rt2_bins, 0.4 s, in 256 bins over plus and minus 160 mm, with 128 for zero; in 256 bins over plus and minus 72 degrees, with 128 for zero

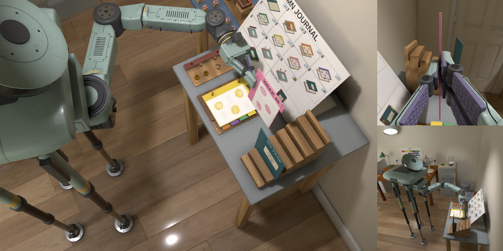R 725 15 986, 26 -96 -1, -96 -26 9, 2. Base. Camera 425 -567 2198, 5 37 -93, 98 -22 -3

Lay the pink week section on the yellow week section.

0 113 160 95 119 183 131 255 128 128 128
